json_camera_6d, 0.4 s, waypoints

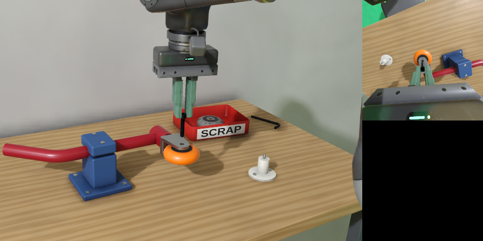R 4 -19 867, -4 93 37, -96 8 -28, 10. Base. Camera 476, 4 -93 -37
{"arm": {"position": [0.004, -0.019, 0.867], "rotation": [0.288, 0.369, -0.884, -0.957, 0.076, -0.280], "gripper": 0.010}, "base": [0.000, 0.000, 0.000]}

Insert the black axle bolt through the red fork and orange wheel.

{"arm": {"position": [0.003, -0.009, 0.871], "rotation": [0.286, 0.370, -0.884, -0.957, 0.076, -0.279], "gripper": 0.000}, "base": [0.000, 0.000, 0.000]}
